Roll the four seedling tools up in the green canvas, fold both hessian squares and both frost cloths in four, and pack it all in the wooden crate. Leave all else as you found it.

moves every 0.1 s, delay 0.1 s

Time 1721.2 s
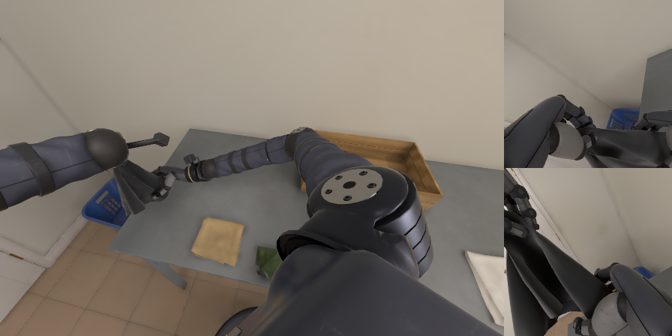C548 R416634351433536435428490569041t515521624i521577625m504579625r487576622l472578609e536586355 L412596347469594513549528417000t519457623i522442626m504444624r487448621l473446609e405531251 E450548

R501499504501502499500t500499500i500497500m500497500r500498500l500498500
R501499504501502499500t500501500i500499500m500499500r500497500l500498500
R500499504500502500500t500505500i500497500m500498500r500497500l500497500
R500500503500501500500t500501500m500497500r500499500l500499500
Rt500504500i500497500m500498500r500498500l500498500
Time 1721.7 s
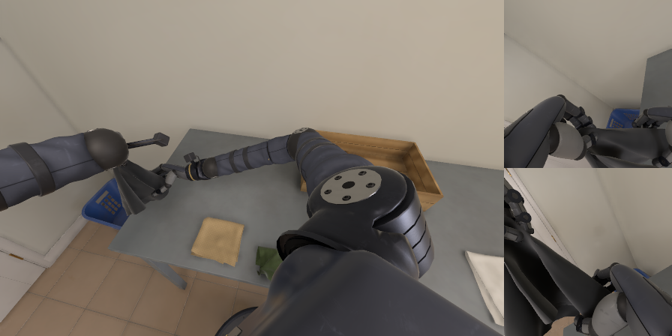C548 R416633353431537438431490571036t515523624i521574625m504576625r488572622l472574609e537587355 L412596347469594513549528417000t519457623i522442626m504444624r487448621l473446609e405531251 E450548

R500499500500501500500t500498500i500499500m500497500r500501500l500501500
R500500500m500498500
hold
Rr500501500
hold
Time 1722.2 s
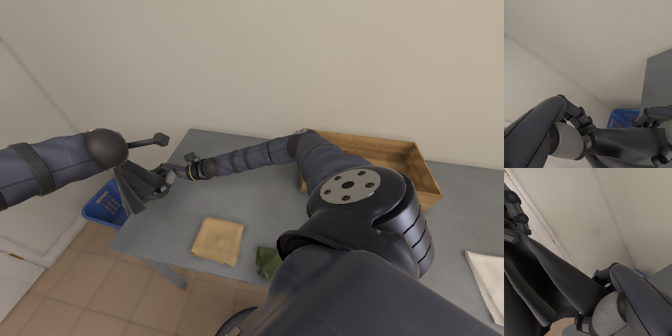C548 R416633353430537439431490572035t515522624i521572625m504572625r487572622l472574609e537587354 L412596347469594513549528417000t519457623i522442626m504444624r487448621l473446609e405531251 E450548

hold
Ri500499500m500499500r500499500l500499500
R501499501t500503500i500498500r500494500l500495500
R502499502501501499500t501509498i500495499m500498499
R503499503501502499500t500501500i500499500m500499500l500496500
R503499504501502499500t500505500i500497500m500498500r500497500l500497500
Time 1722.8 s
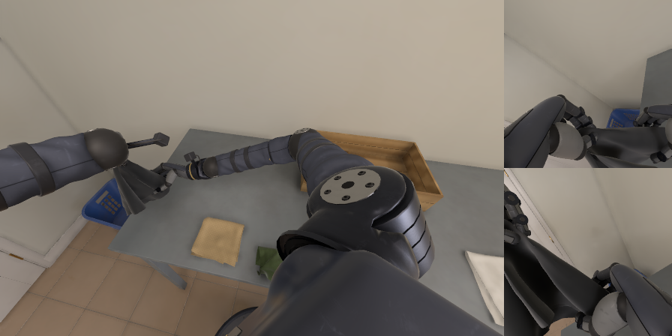C548 R416633354430538440432490573028t516527623i521569625m504571625r487568622l472570609e538587354 L412596347469594513549528417000t519457623i522442626m504444624r487448621l473446609e405531251 E450548

R503499503t499499501
R502499502500501500500t500502500i500496500m500496500
R501500501500501500500t500502500i500497500m500496500
Rt500500501i500500501m500499500r500499500l500498500
Rt500508498i500496499m500499499r500497500l500497500
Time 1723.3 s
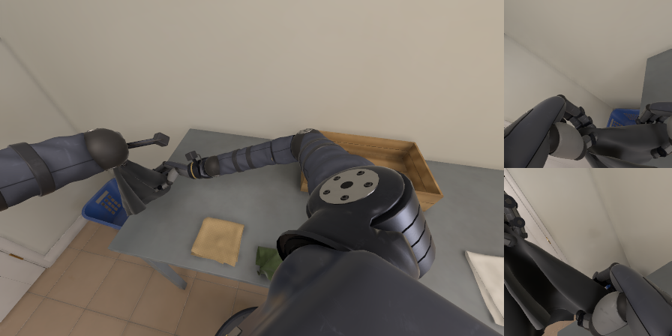C548 R417633356429539441434490574022t515528624i521565625m504566625r488565622l472567609e540587354 L412596347469594513549528417000t519457623i522442626m504444624r487448621l473446609e405531251 E450548

Rt501517495i500491497m500496499r500496500l501496500
Rt502522492i500488496m500494498
Rt502515495r500498500
Rr500498500l500498500
Rt501509497i499494498m500498500r500498500
